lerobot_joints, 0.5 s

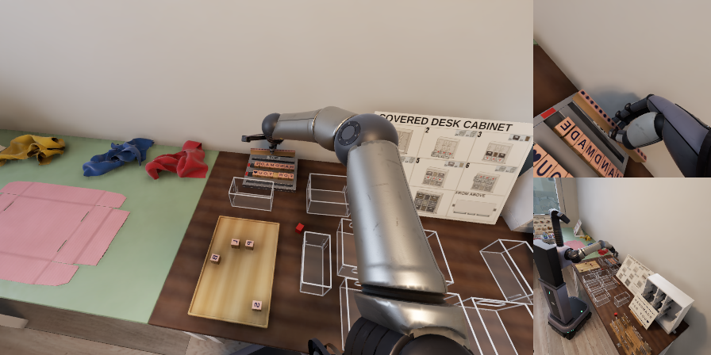R joints 111 24 29 64 93 36 -108, 678 -252 78, 3 -1 -100, 89 -45 3, 5, tips 13 29 104, 20 46 105, 5 47 105, -8 36 47. Torso joints 702. Base. Head -20 49. Camera 125 -28 611, 62 -22 -76, -34 -94 0
{"j1.pos": 111.2, "j2.pos": 24.4, "j3.pos": 29.2, "j4.pos": 63.5, "j5.pos": 92.6, "j6.pos": 36.4, "j7.pos": -107.5, "grip.pos": 7, "thumb_x.pos": 12.6, "thumb_y.pos": 28.9, "thumb_z.pos": 104.2, "index_x.pos": 20.4, "index_y.pos": 46.5, "index_z.pos": 105.4, "middle_x.pos": 5.0, "middle_y.pos": 47.1, "middle_z.pos": 105.3, "ring_x.pos": -8.4, "ring_y.pos": 35.9, "ring_z.pos": 46.6, "t1.pos": 701.8, "forward.pos": 0.0, "left.pos": 0.0, "turn_left.pos": 0.0, "pan.pos": -20.0, "tilt.pos": 49.0}

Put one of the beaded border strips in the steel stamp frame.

{"j1.pos": 108.1, "j2.pos": 23.4, "j3.pos": 28.7, "j4.pos": 61.2, "j5.pos": 91.4, "j6.pos": 35.0, "j7.pos": -105.1, "grip.pos": 0, "thumb_x.pos": 14.6, "thumb_y.pos": 42.1, "thumb_z.pos": 99.7, "index_x.pos": 18.8, "index_y.pos": 39.6, "index_z.pos": 103.0, "middle_x.pos": 4.5, "middle_y.pos": 40.8, "middle_z.pos": 102.2, "ring_x.pos": -8.4, "ring_y.pos": 35.4, "ring_z.pos": 46.9, "t1.pos": 701.8, "forward.pos": 0.0, "left.pos": 0.1, "turn_left.pos": 0.0, "pan.pos": -19.8, "tilt.pos": 49.0}
